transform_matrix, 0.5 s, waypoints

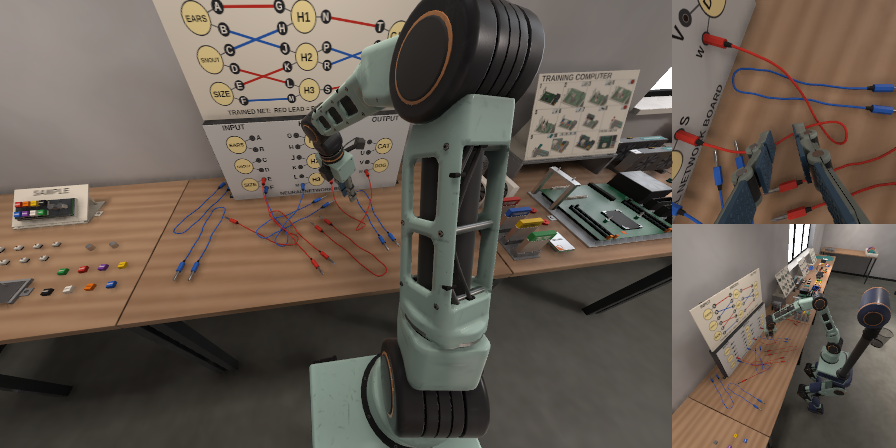R 569 11 113, 21 -30 -93, -83 -55 -1, 26. Base. Head -7 47. Camera -1 125 592, 67 -9 -73, -13 -99 0
matrix: 0.511 -0.832 0.214 0.569 -0.775 -0.554 -0.303 0.011 0.371 -0.011 -0.929 0.113; gripper: 0.026
base: 0.000 0.000 0.000
head: -0.127 0.825

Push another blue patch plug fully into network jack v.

matrix: -0.187 -0.979 -0.078 0.524 -0.911 0.203 -0.360 -0.045 0.368 0.003 -0.930 0.108
head: -0.127 0.824
